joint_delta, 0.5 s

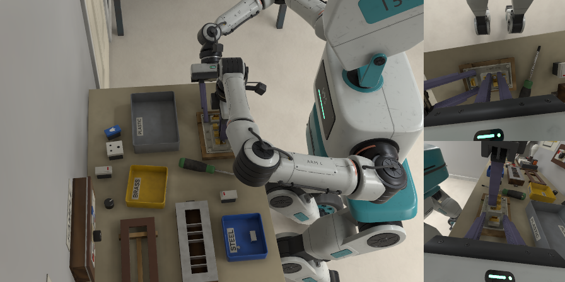R joints 74 64 -86 105 -41 56 -79, 408 -113 29, -9 85 -51, 99 11 0, 50. L joints 104 5 -96 93 -76 85 -88, 388 -48 45, 0 0 -100, -10 99 0, 18. Torso joints 206. Base. Camera 510 872 1243, -6 -59 -80, -100 2 5

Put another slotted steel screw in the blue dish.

R500497494499487499503500 L503500503496503505497490 B500500500
